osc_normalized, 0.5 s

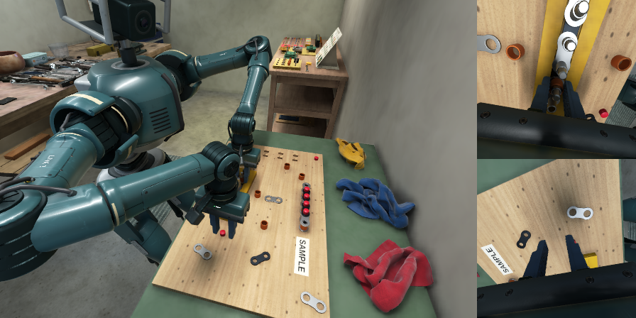R 374 -261 963, 1 1 -100, -99 11 -1, 30. L 353 10 897, 0 0 -100, -99 10 0, 22. Base. Camera 492 -609 1444, -19 78 -59, 97 24 1

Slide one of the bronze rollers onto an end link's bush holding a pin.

[-0.033, 0.066, -0.013, 0.000, 0.000, 0.000, 0.45, -0.001, 0.004, 0.094, 0.000, 0.000, 0.000, 0.53, 0.000, 0.000, 0.000]
